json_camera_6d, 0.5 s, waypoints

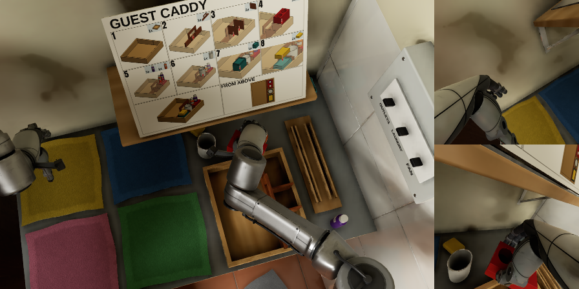R 64 -8 1135, -19 19 96, 45 -85 26, 53, tips 13 15 134, 25 84 135, 7 84 136, -11 85 131. L -436 27 1031, -1 34 94, 32 89 -32, 104, tips 9 10 133, 25 -112 135, 6 -113 135, -11 -113 131. Base. Camera 2083, 1 -34 -94
{"right": {"position": [0.064, -0.008, 1.135], "rotation": [-0.872, -0.485, -0.073, 0.453, -0.853, 0.258], "gripper": 0.053, "thumb": [0.013, 0.015, 0.134], "index": [0.025, 0.084, 0.135], "middle": [0.007, 0.084, 0.136], "ring": [-0.011, 0.085, 0.131]}, "left": {"position": [-0.436, 0.027, 1.031], "rotation": [0.947, -0.300, 0.117, 0.322, 0.891, -0.321], "gripper": 0.104, "thumb": [0.009, 0.010, 0.133], "index": [0.025, -0.112, 0.135], "middle": [0.006, -0.113, 0.135], "ring": [-0.011, -0.113, 0.131]}, "base": [0.000, 0.000, 0.000]}

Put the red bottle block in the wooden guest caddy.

{"right": {"position": [0.119, 0.021, 1.108], "rotation": [-0.688, -0.725, 0.021, 0.715, -0.673, 0.191], "gripper": 0.038, "thumb": [0.013, 0.040, 0.130], "index": [0.024, 0.071, 0.133], "middle": [0.006, 0.076, 0.134], "ring": [-0.011, 0.082, 0.131]}, "left": {"position": [-0.436, 0.027, 1.031], "rotation": [0.947, -0.301, 0.116, 0.322, 0.891, -0.319], "gripper": 0.104, "thumb": [0.009, 0.010, 0.133], "index": [0.025, -0.112, 0.135], "middle": [0.006, -0.113, 0.135], "ring": [-0.011, -0.113, 0.131]}, "base": [0.000, 0.000, 0.000]}
